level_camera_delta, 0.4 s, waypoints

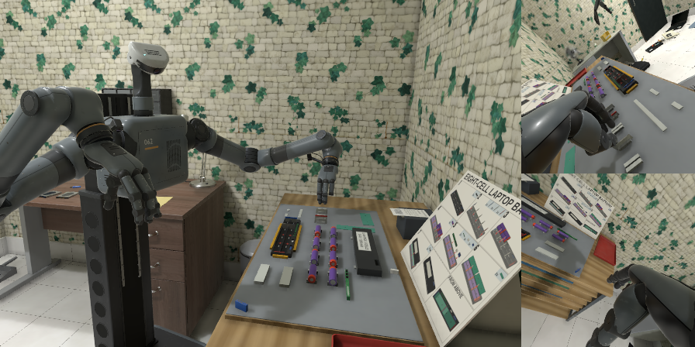R -253 224 661, 0 100 -1, 89 0 -45, 96, tips 17 -13 122, 29 106 123, 6 107 125, -18 107 121. L 243 392 1292, -2 100 -10, 26 10 96, 9, tips 17 -34 124, 25 -60 125, 6 -59 124, -13 -40 66. Base. Camera 461, 0 22 98, 100 -2 0

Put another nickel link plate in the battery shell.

R500500500t500500500i500500500m500500500r500500500 L504512505501500500499t500500500i500500500m500499500r500500500 B500500500
